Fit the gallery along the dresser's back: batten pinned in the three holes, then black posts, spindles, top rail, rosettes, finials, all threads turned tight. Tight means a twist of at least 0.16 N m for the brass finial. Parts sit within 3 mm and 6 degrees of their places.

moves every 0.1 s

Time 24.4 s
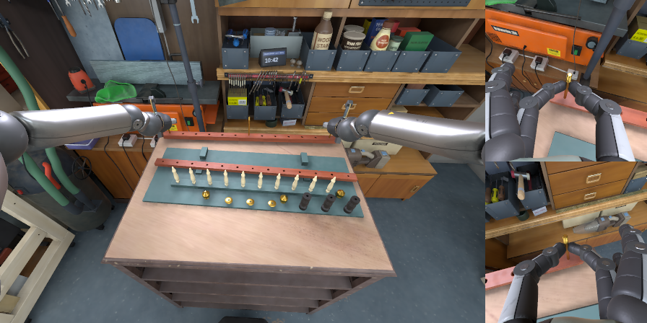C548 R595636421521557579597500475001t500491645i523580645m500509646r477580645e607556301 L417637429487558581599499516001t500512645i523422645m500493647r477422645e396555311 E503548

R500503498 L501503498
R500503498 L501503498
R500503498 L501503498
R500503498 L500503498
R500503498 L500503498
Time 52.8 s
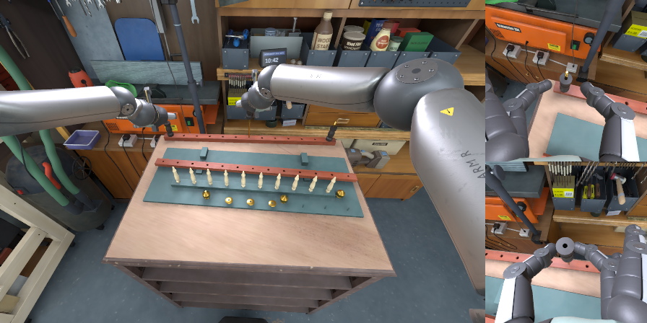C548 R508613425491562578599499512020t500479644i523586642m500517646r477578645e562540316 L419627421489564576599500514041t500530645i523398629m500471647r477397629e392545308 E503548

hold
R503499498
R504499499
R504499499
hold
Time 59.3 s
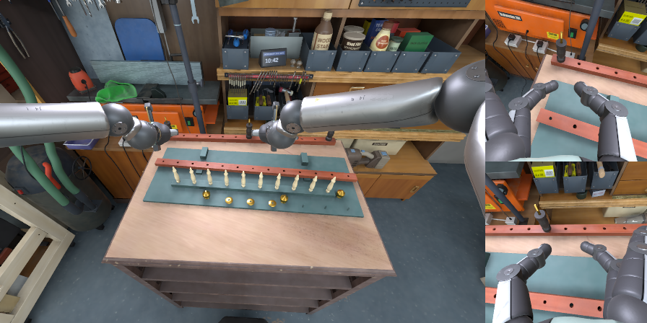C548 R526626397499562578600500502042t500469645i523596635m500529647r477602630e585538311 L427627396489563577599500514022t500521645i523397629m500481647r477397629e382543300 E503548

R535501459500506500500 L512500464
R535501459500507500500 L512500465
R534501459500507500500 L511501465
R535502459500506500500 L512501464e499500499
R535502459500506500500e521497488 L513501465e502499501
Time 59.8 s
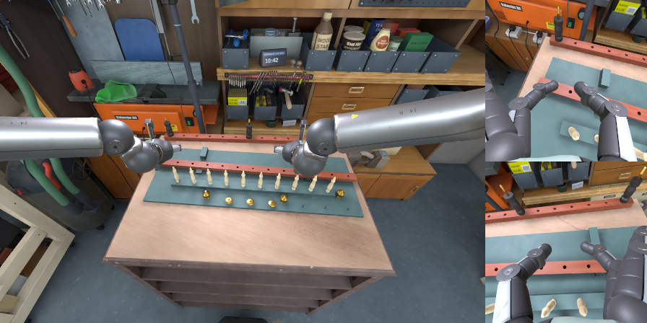C548 R544626375507562578600501490042t500469645i523596635m500529647r477602630e601537304 L433628377489563577599500514022t500521645i523397629m500481647r477397629e378544297 E503548

R535501459500507500500e518498489 L513500466501500500500e503500503
R534501459500507500500e523508487 L512501465
R534502460499507499500e525515485 L511502465
R535502459500507499500 L512506467
R534503462500506500500 L511510473
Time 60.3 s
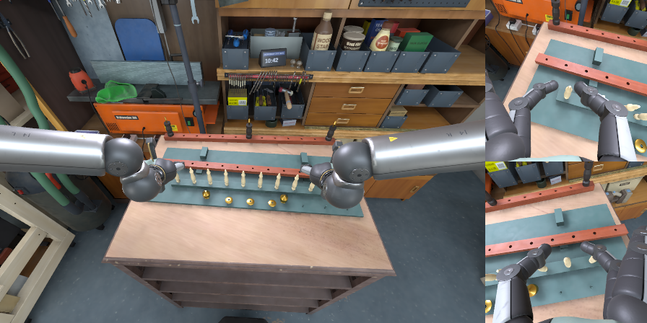C548 R563627353517562577598500478042t500469645i523596635m500529647r477602630e613540297 L439629359490562578599499514022t500521645i523397629m500481647r477397629e381545300 E503548

R530512471500505500500 L506515487
R525520483500505499500e518520485 L502518499
R515521495e517523486 L500516505
R506516504e511515489 L499509505
R502509504e505505495 L499504501
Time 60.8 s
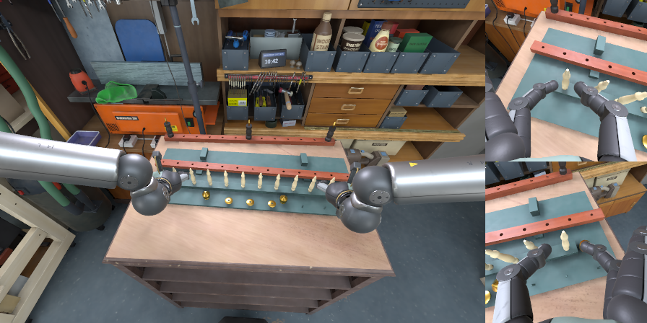C548 R574637346522562575596500472042t500469645i523596635m500529647r477602630e622548289 L441638358489562578599499514022t500521645i523397629m500481647r477397629e383549302 E503548

L499500499
hold
hold
hold
hold
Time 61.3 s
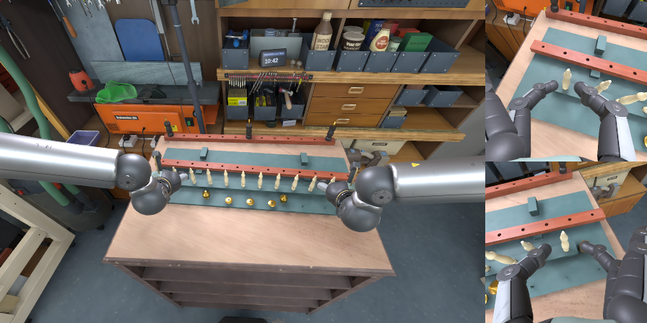C548 R574637347522562575596500472042t500469645i523596635m500529647r477602630e623548288 L440638358489562578599499514022t500521645i523397629m500481647r477397629e382549302 E503548

R498499499 L501499499
L502499499
R498499499
hold
hold
hold
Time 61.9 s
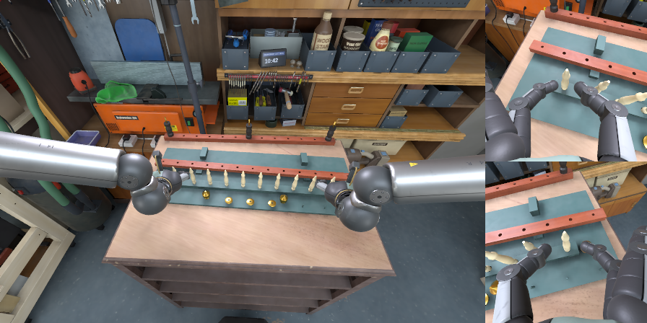C548 R573637347522562575596500472042t500469645i523596635m500529647r477602630e622548289 L441638358489562578599499514022t500521645i523397629m500481647r477397629e383549302 E503548

R501503503t500503500i500507494m500497500e505505495 L499503504e497506497
R502507508t500507500m500495500e508510491 L498507509e494510494
R503508510t500505500m500495500e506508492 L499508509
R502507509t500505500m500495500e503504496 L499507509
R501504504t500505500m500495500e501502498 L500504505501501500500
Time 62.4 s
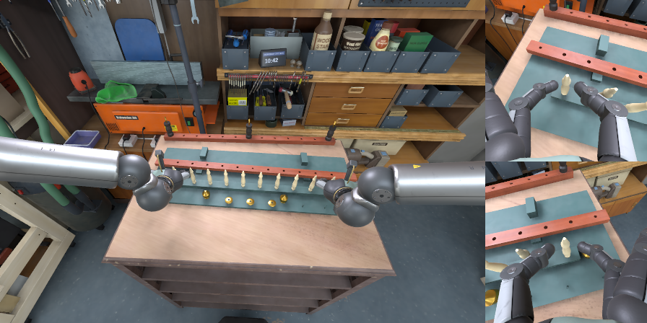C548 R574640351522562575596500472032t500474645i523600631m500524647r477602630e625551286 L440641362489562577599499514022t500521645i523397629m500481647r477397629e382551301 E503548

Rt500501500m500499500
Rt500504499i500501499m500493498r500499501
Rt500501500i500502498m500499500r500500499
R500499499t500502499m500497499r500500499
Rt500507498i500499500m500491497r500497502
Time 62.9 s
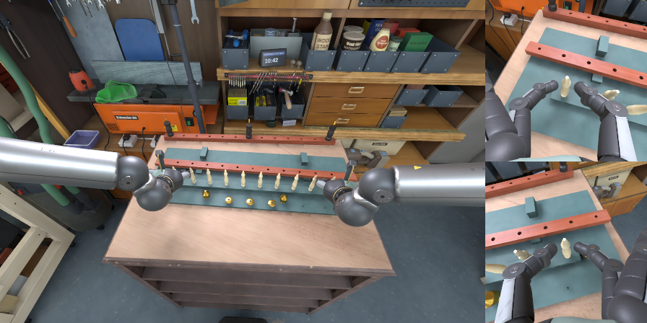C548 R574640352522562576596500473023t500478644i523600631m500519646r477601630e625552286 L440641363490562578599499514022t500521645i523397629m500481647r477397629e381551301 E503548

Rt500502501i500502498m500498501r500501499 Lt500496500m500503500
Rt500502501m500498501 Lt500495500m500505500
Rt500502501m500499502 Lt500495500m500505500
Rt500504501m500497501 Lt500495500m500505500
Rt500504500m500496500 Lt500495500m500505500
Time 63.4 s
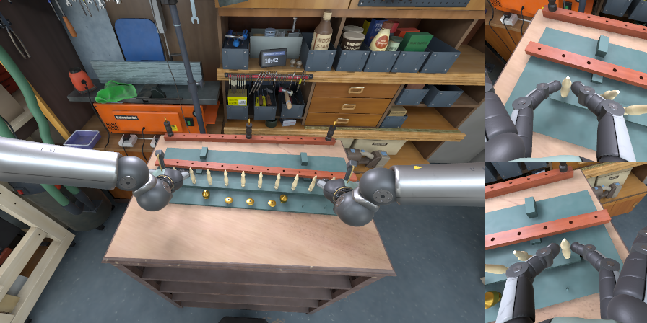C548 R575641352522562576596500472014t500483645i523599632m500514647r477602629e625551286 L440641363490562578599499514012t500516645i523397629m500486647r477397629e381551301 E503548

Rt500505500m500495500r500501500 Lt500495500m500505500
Rt500505500m500495500 Lt500497499m500505498r500501501
Rt500504498m500493497r500499501 Lt500492496i500504503m500513494r500504503
Rt500509496i500499500m500485493r500495504 Lt500488494i500506505m500520490r500506505
Rt500513494i500496503m500479489r500494505 Lt500487494i500506505m500520490r500506505
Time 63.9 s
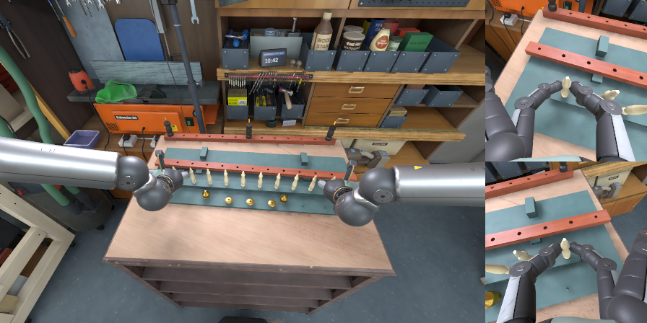C548 R575640352522562576596500472008t500485645i523599633m500511647r477601631e625551286 L440641363490562578599499514008t500513645i523401632m500488646r477401632e381551301 E503548

R500494499i500494505r500494505 L499494499t500486494i500506505m500521490r500506505
R500486499t500514494i500496503m500479490r500494505 L499486499t500487494i500506505r500506505
R497478502i500497502r500494505 L503478502i500507505r500507504
R494472508500499500500r500493505 L508472507500501500500i500507504r500507504
R488476520500498500500i500497502r500493504 L516476516500502500500i500505503r500507504
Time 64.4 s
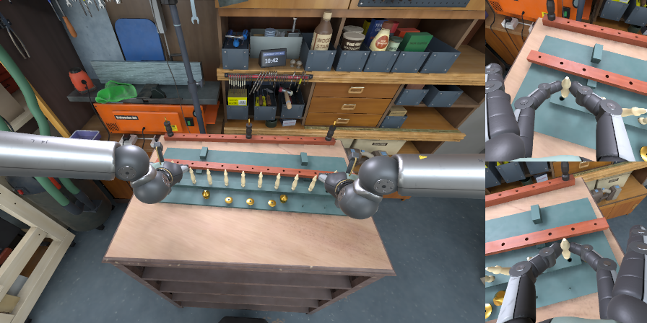C548 R573632354521562576596500473007t500486645i523590639m500511646r477592638e625549286 L442633365490562578599499513007t500513644i523411639m500488646r477411639e381549301 E503548

R481489533500497500500i500497502r500496503 L526489528500504500500i500506503r500507504
R476498542500496500500i500497502r500495503 L532498536500505500500i500507504r500506504
R474501545500495500500 L534501539500506500500r500506503
R474501543500494500500r500498501e477497520 L534501537500506500500i500505502r500506503
R473499541501494500500r500498501 L534499535501506500500
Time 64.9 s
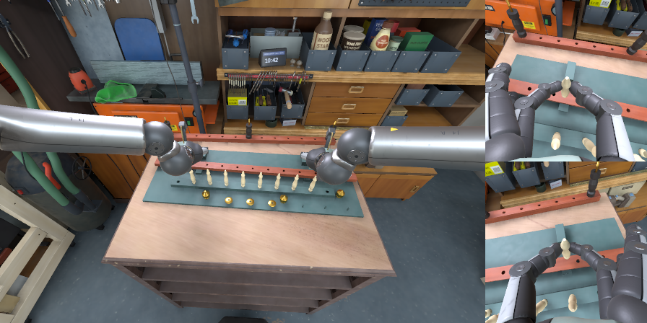C548 R561630375515562577598500481007t500486645i523587641m500511646r477585642e614547296 L458631383497562578600500504007t500513644i523419644m500488646r477420644e394547310 E503548

R474498541501495500500 L534498535501506500500i500503501
R474499542500495500500 L534499536500506500500e533501517
R474500542500495500500 L534500536500506500500e535501516
R475501543501495500500 L533500536501505500500
R475501543501494500500r500498501 L534500537501505499500
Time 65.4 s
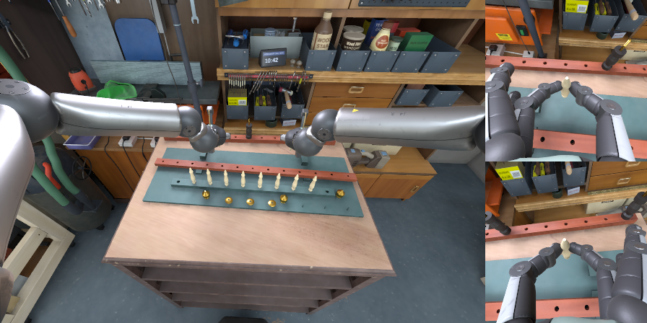C548 R547631399508562578599499490007t500486645i523587641m500511646r477584643e599548306 L477631404505562579600500493007t500513644i523422645m500488646r477422645e412548319 E503548

R475499542500494500500 L533500536501506499500
R478502540500496501500 L529503534501506500500
R482508538501497501500 L522508534500504500500
R490512529501498500500 L513511528500502500500
R497511520 L506511519
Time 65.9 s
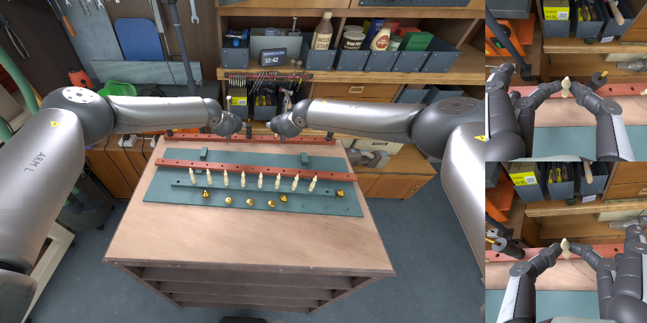C548 R537634421502562579600500497007t500486645i523587641m500511646r477582644e582554313 L491635423511562578599500485007t500513644i523422645m500488646r477422645e430555323 E503548

R500508509 L501508509
R500502501
hold
hold
R501499499
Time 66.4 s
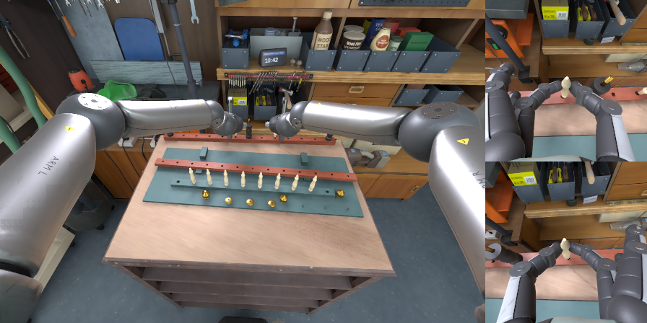C548 R537636424502562579600500497007t500486645i523587641m500511646r477582644e579556314 L491637426512561578599500485007t500513644i523422645m500488646r477422645e433557323 E503548

hold
hold
R501500499 L499499499
hold
hold
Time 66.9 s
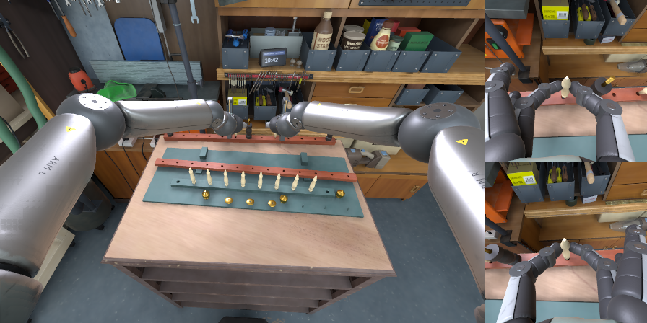C548 R537637424502562579600500497007t500486645i523587641m500511646r477582644e579556314 L491637426512561578599500485007t500513644i523422645m500488646r477422645e433557323 E503548

hold
R499501499501500499500 L499502499500500501500
R499504499501500498500 L499505500
R500506499 L500506499501500501500
R500506499 L500506499
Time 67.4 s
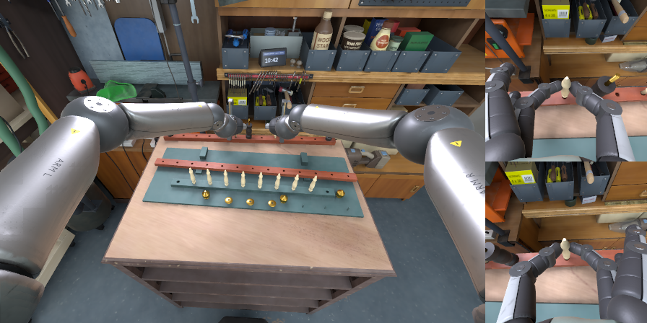C548 R537638424503561579600498497007t500486645i523587641m500511646r477582644e578558314 L491639426511561578599501485007t500513644i523422645m500488646r477422645e434558323 E503548

R500505498 L500505498
R500506497 L500505498
hold
R500505499
hold
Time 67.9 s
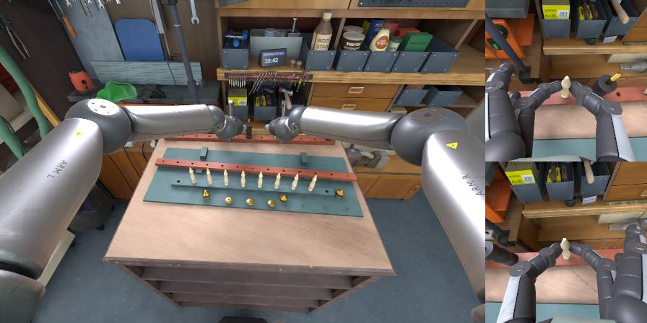C548 R537639425503560580600498497007t500486644i523587641m500511646r477582644e577559315 L491641427511560579599501486007t500513644i523422645m500488646r477422645e435560324 E503548

hold
R500502498t500510496m500484493r500499500 L500502498t500491497m500516493
R500499498t500503499m500494498 L500499498t500497499m500506498
R500495499t500499500m500501500r500501500 L500495499t500501500m500499500
R501490499r500501500 L499490499
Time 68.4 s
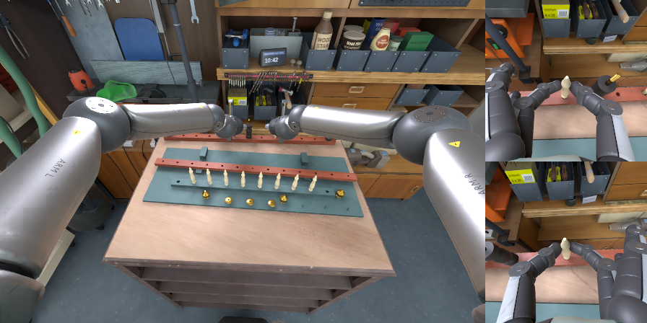C548 R537639424503561579600498497010t500485645i523587641m500512647r477582644e578558314 L491640426511561578599502485010t500514645i523422645m500486647r477422645e435559323 E503548

R502479498t500499500 L498479498t500501500
R503471497m500500499 L496470498500500500500m500500499
R507474498t500497500i500502499m500504500r500502499 L492473499t500503500m500497500
R510483499t500494500i500509494m500507500r500510494 L489483499t500506500i500488494m500494500r500488494
R511494500500500500500t500495500i500508495r500511493 L488493501i500483491r500486492
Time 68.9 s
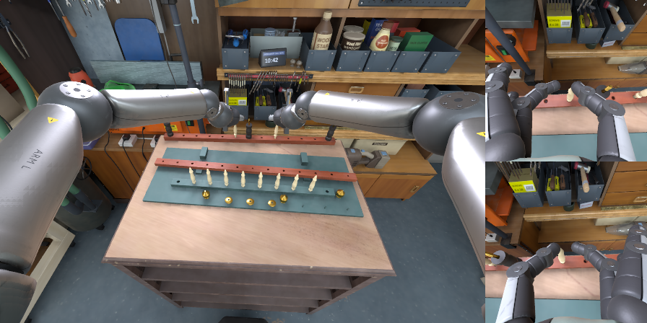C548 R541628424503561579600498497018t500481645i523592638m500517646r477588641e582551314 L487629427511561578599502485017t500518645i523415642m500483646r477416642e430552323 E503548

R508500500m500504500r500509494 L492499501501500500500t500504500i500484490r500483490
R505504499501500500500i500505496r500508494 L495504500i500489492r500487491
R502505499i500508493r500508494 L498506499i500496497r500490492
R500507498i500507494r500507494 L499507498t500501500i500496496
R499509497r500505495 L500509497i500496497
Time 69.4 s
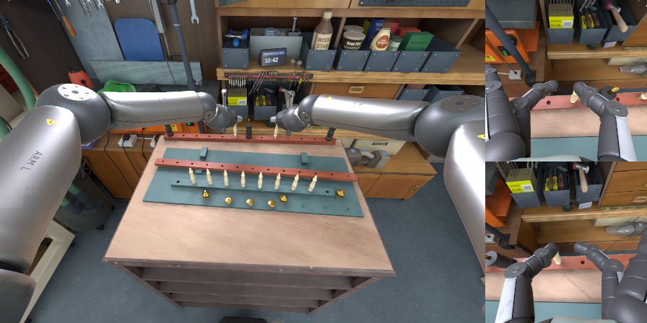C548 R542630425503560580600499497022t500479645i523601631m500519646r477599632e584553313 L486631427511560579599501486021t500520644i523404635m500481646r477402633e428552323 E503548

R499512497r500504497 L499513497i500494494r500497498
R500517497499500500500 L499517498t500502501i500493494
R500520498i500501499 L500519499t500503501i500496496r500496496
R500521499t500498501 L500521499i500496496r500497497
R500517500t500497502 L500518499t500505502i500498498
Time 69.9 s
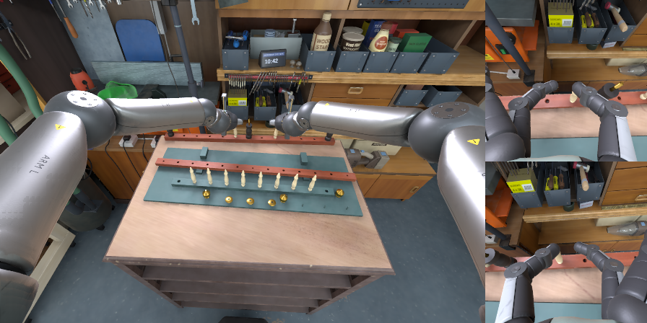C548 R542633426503558581600500497019t500482643i523602629m500519646r477603629e583556315 L486634429511559580599500486020t500518643i523399630m500481646r477398630e429556325 E503548

R501515499t500495502 L499515498
R501507499t500495503 L499508499t500506503
R501498499t500494503 L499500499t500507503
R501493499t500494503 L500495499
R500490499 L500492499
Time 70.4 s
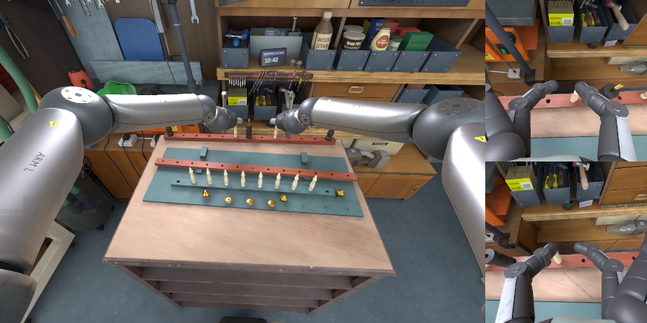C548 R542632424503560580600499497024t500477646i523603629m500519646r477603629e583554312 L485632427511561579599501486025t500523646i523397629m500481646r477398629e429554322 E503548

R499490497 L500492497t500504501
Rt500501499 Lt500500499
Rt500502498 Lt500497499
Rt500503498
R500500500t500502499
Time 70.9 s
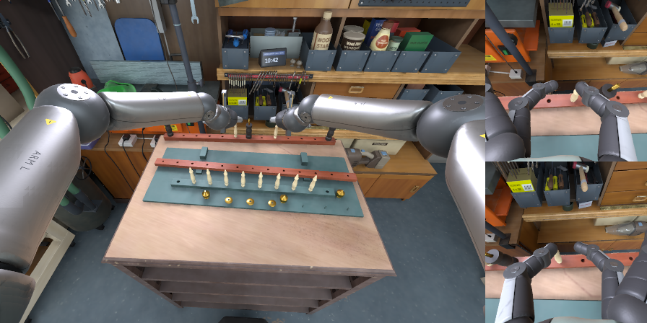C548 R542630424503560580600499497023t500478645i523603629m500519646r477603629e584552313 L486631427511560579599502485024t500523645i523397629m500481646r477398629e428552323 E503548

R501502502 L501501501
R501503504 L501502503
R501504502 L501504501
R500505499 L500506498
R499508496 L499508497
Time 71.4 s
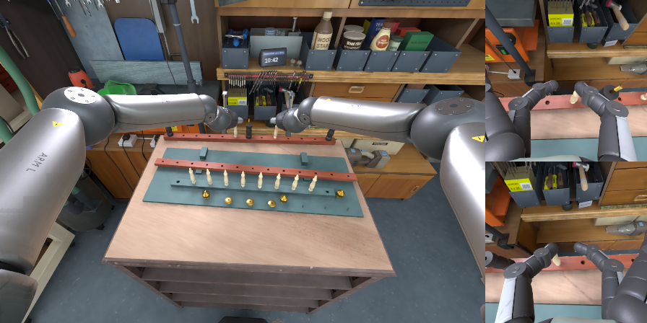C548 R543633425503560580600499497023t500479645i523603629m500519646r477603629e583554313 L486633427511560579599502486023t500522645i523397629m500481646r477398629e429554323 E503548

R498510495 L498510496
L498510496
hold
R500503500t500498501 L498505499
R500498499 L499500499
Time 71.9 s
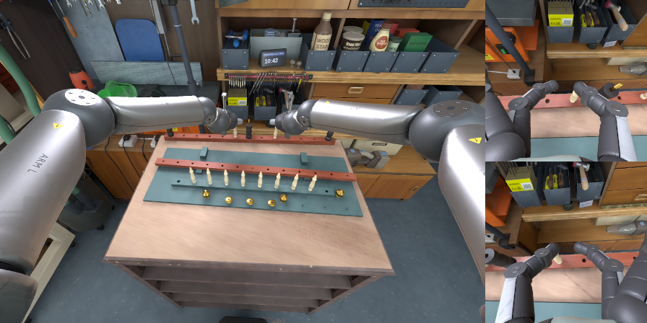C548 R542633425503560580600499497021t500480644i523603629m500519646r477603629e583555314 L486633428511560579599501486022t500520644i523397629m500481646r477398629e429555324 E503548

R500494499 L499495500
R500490499t500497501 L499492499
R500491498t500498501 L499492498
Rt500499500
Rt500501500 L500497497
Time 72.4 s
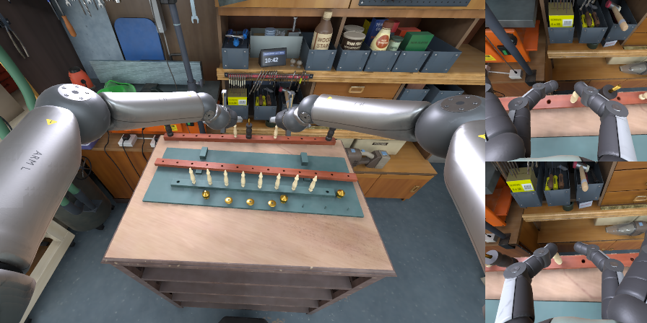C548 R542630424503560580600499497023t500478645i523603629m500519646r477603629e584552313 L485631427511560579599502485023t500521645i523397629m500481646r477398629e428552322 E503548

Rt500501500
hold
R500499499
hold
hold
R500498498
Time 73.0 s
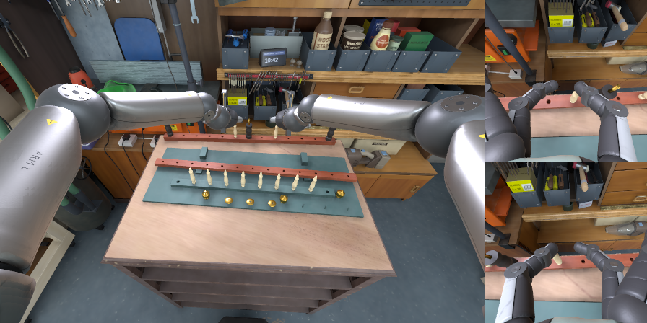C548 R542630424503560580600499497023t500479645i523603629m500519646r477603629e584552313 L486631427511561579599502485023t500521645i523397629m500481646r477398629e428552322 E503548

hold
hold
hold
R499495490 L499496490
R500492480 L497492480
R503491466500501500500 L492491468500499500500
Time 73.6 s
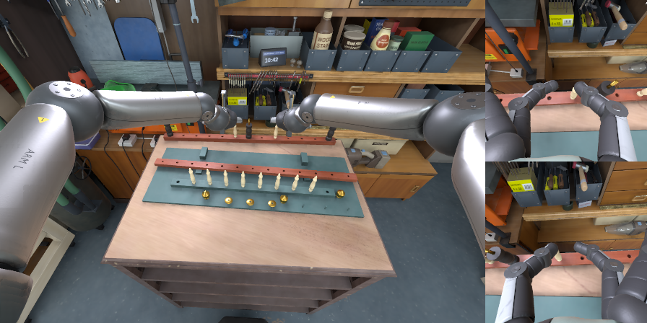C548 R542629420503560580600499497022t500479645i523603629m500519646r477603629e587550311 L485630423511560579599502486023t500521645i523397629m500481646r477398629e425550321 E503548

R506494455500502500500 L486494458500498500500
R509496450500503501500 L482496453500497499500
R511499447499503501500 L480499451499496499500
R512500446499503500500 L478501450499496500500
R512501447499503500500 L479500452499496500500
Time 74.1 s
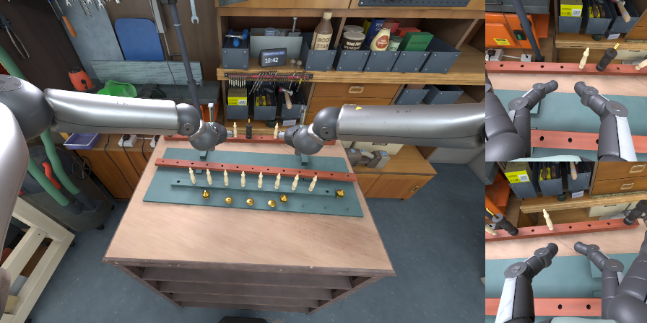C548 R547627394507560579600499492023t500479645i523603629m500519646r477603629e603546304 L475628398507561579600501491023t500521645i523397629m500481646r477398629e408546317 E503548

R512501447499503500500 L479501451499496500500
R512500447500504500500 L479501450499496500500
R512500446500504500500e513501490 L478501449499496500500
R511501445499503500500e510501493 L478500450499496500500
R511501446499503500500e505502496 L478501451499496500500
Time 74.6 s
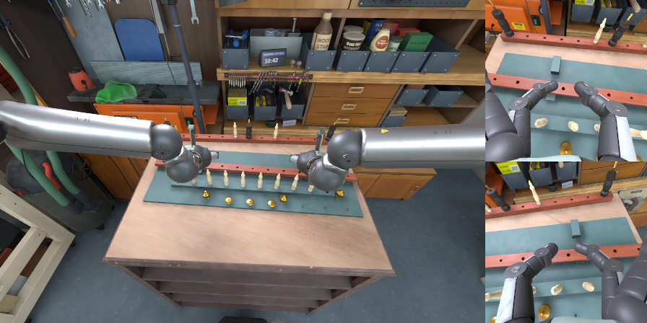C548 R553627365511561579599500487023t500479645i523603629m500519646r477603629e613547297 L464628372502561579600500498023t500521645i523397629m500481646r477398629e395546311 E503548

R512504448499504500500 L478503452499496500500
R511511459499504500500 L481511463500496500500e497508497
R510519472499503500500e494508505 L484520475500496500500
R507522489e499506501 L491522491
R504518501 L497518502
